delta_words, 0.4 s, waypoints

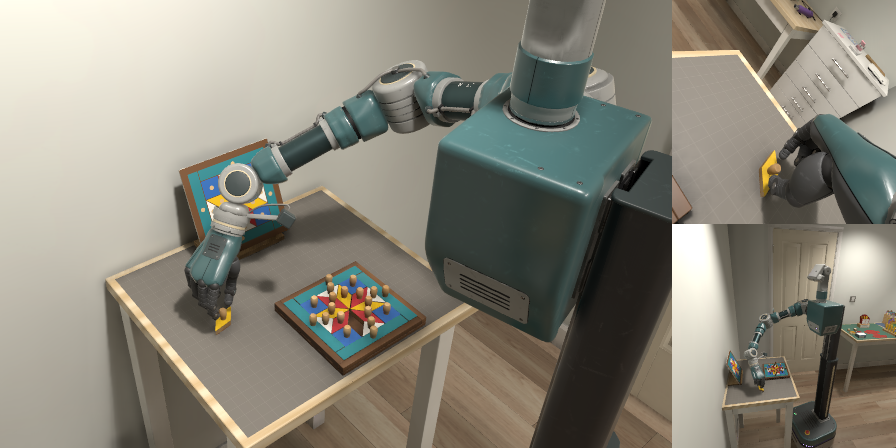R -174 879 906, 0 100 -1, -45 0 -90, 12, tips 15 28 124, 15 67 125, 6 44 74, -10 40 66, -21 39 60. Camera 923, 2 61 80, 100 -3 0

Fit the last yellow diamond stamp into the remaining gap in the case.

R left 1 down 15 tipaway 0 close 9t500507500i500495500m500500500r500500500l500500500
